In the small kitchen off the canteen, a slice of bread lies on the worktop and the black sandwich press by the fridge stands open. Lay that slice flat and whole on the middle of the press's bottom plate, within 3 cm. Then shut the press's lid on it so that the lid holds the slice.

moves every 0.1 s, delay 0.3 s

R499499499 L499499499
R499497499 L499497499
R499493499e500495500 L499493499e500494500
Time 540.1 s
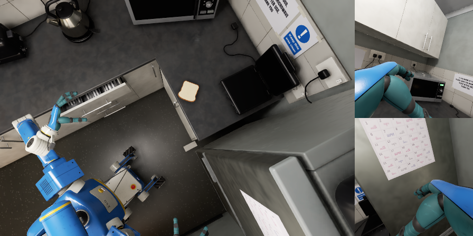C583 R511717177525547584597494475096t515488623i521606624m504606625e487756086 L395729292584537539524538411096t515512623i521394624m504394625e305779277

R499487499e499488499 L499487499e500489500
R499481499e498481498 L499481499e500483500
R499476499e503479503 L499476499e500478500
R499471499e507478508 L499471499e499472498
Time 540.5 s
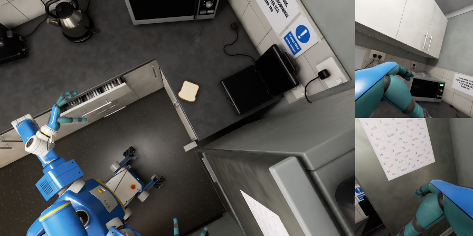C583 R511716177525548584597494475096t515488623i521606624m504606625e487756086 L395728292584537539524538411096t515512623i521394624m504394625e305778277

R500473499e507479507 L499473499e499474498
R499476499e503478503 L499476499e499476499
R499476499e500477500 L499476499e500477500
R498476499e499477499 L499476499e500478500
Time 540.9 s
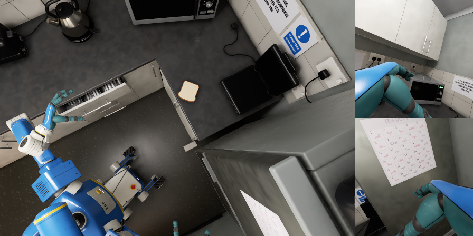C583 R511706177525548584597494475096t515488623i521606624m504606625e488748087 L395718292584537539524538411096t515512623i521394624m504394625e305770276

R498475499e501478502 L499476499e500477500
R499477499e501479501 L499477499e500478500
R500477499e500478500 L500477499e500478500
R500479499e499478498 L500478499e501480501
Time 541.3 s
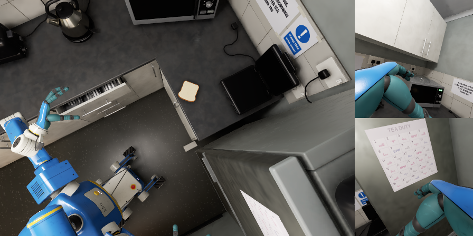C583 R511698176525547584597494475096t515488623i521606624m504606625e489739088 L395710292584537539524538411096t515512623i521394624m504394625e305760276

R499477499e499477498 L499477499e501479501
R499475499e499476499 L498475499e500477500
R499474499e501477501 L499475499e499476499
R499475499e501478502 L499475499e500476499
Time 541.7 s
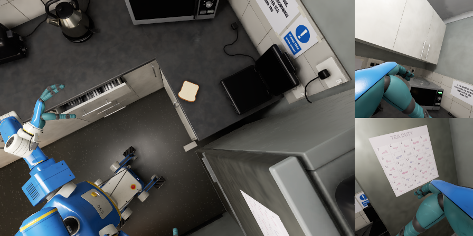C583 R511689177525548584597494475096t515488623i521606624m504606625e489731088 L395701292584537539524538411096t515512623i521394624m504394625e305752276

R499480499e500480499 L499479499e500481501
R499477499e500478499 L499477499e500479500
R499477499e500477499 L499477499e500478500
R498473499e500476500 L499474499e500476500
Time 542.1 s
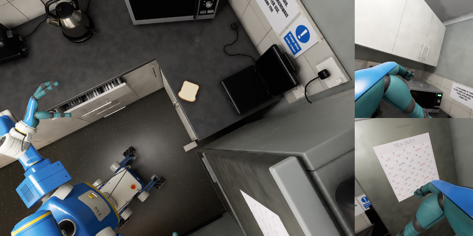C583 R511680177525548584597494475096t515488623i521606624m504606625e489722088 L395692292584537539524538411096t515512623i521394624m504394625e305743276

R499477499e499478499 L499477499e500478500
R499478499e499479498 L499479499e500480500
R499483499e494479492 L499483499e501484502
R499487499e493482491 L499487499e502489503
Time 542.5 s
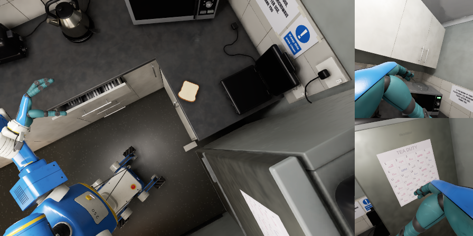C583 R511672177525548584597494475096t515488623i521606624m504606625e489713088 L395683292584537539524538411096t515512623i521394624m504394625e305734276

Re495491494
hold
hold
hold
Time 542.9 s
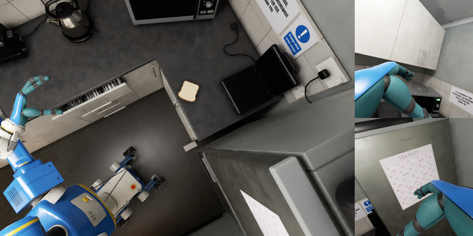C583 R511666177525548584597494475096t515488623i521606624m504606625e487705086 L395678292584537539524538411096t515512623i521394624m504394625e305728277

hold
hold
B503501496
B511502483
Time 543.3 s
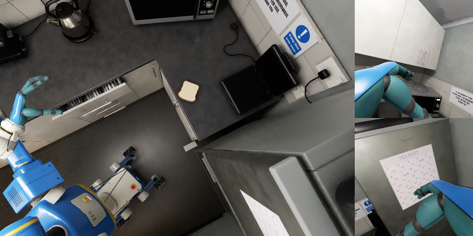C583 R512666177525548584597494475096t515488623i521606624m504606625e487705086 L395678292584537539524538411096t515512623i521394624m504394625e306728277

B523504465
B534506448
B541508438
B543508435
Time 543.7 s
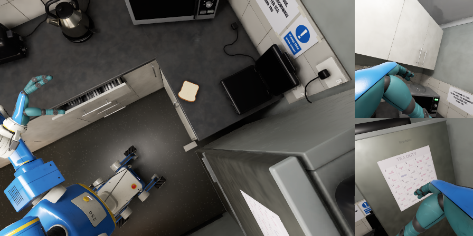C583 R512665174528547584596494472096t515488623i521606624m504606625e486705085 L399677293586537536521539410096t515512623i521394624m504394625e309728280

B541507439
B534505449
B523504465
B510502484
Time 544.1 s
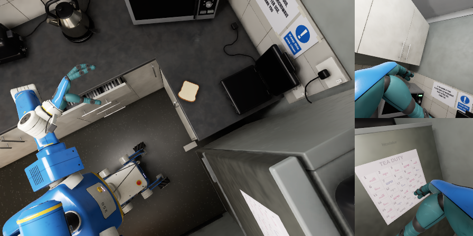C583 R525666166542548577589494455096t515488623i521606624m504606625e482705081 L434678302590538521505538408096t515512623i521394624m504394625e339728302

hold
L493496495
hold
hold
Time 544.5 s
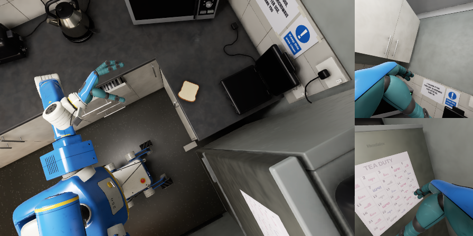C583 R530666159548548574585494448096t515488623i521606624m504606625e479705078 L451678303592538513497538408096t515512623i521394624m504394625e360728313

hold
hold
hold
hold
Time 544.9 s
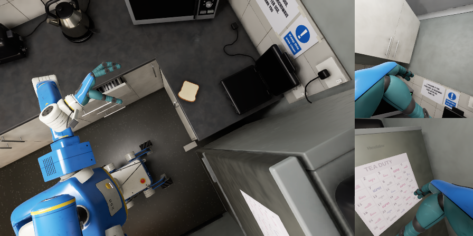C583 R528666159548547574585494448096t515488623i521606624m504606625e479705078 L450678302592537513498538408096t515512623i521394624m504394625e360727313

L503512501500502502500t500495501i500505501m500506500
L512528506500505504500t500489501i500512501m500512500
L520545510500508506500t500488501i500514501m500512500
L524553513500509507500t500487500i500511500m500512500
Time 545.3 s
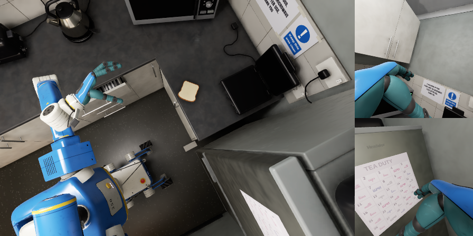C583 R529666159548547574585494448096t515488623i521606624m504606625e479705079 L450678303592537513498538408096t515512623i521395624m504394625e360727313

L525559513500510508500t500488500i500511500m500512500
L525561513500510509500t500499500i500500499m500501500e499548494
L525561512500510509500t500491500i500506500m500503500e497542491
L526561512500510509500t500496500m500505500e495537490
